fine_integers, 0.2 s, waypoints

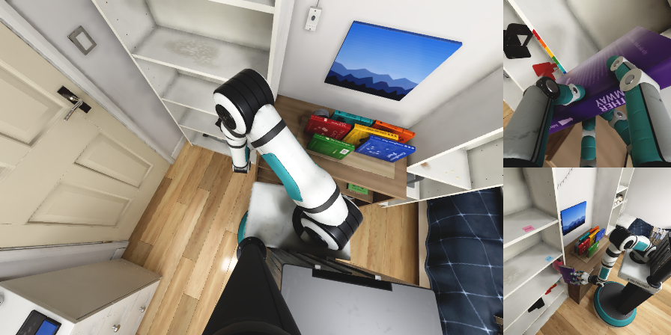R 490 298 127, 91 6 -40, 2 -100 -9, 24, tips 0 -18 145, 51 -20 155, 10 18 146, -10 18 146, -47 -20 154. Base. Camera -3 199 904, 36 5 -93, 16 -99 0
49011,29755,12688,-25571,527,-16665,2413,0,-1818,14504,5105,-1959,15531,993,1845,14577,-1045,1828,14599,-4727,-1956,15379,0,0,0

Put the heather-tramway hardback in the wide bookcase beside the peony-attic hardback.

50336,30755,11703,-24724,-279,-18387,907,0,675,12758,5307,-1176,15525,21,-457,13138,-20,-556,13077,-4365,-853,15318,-1,-11,1
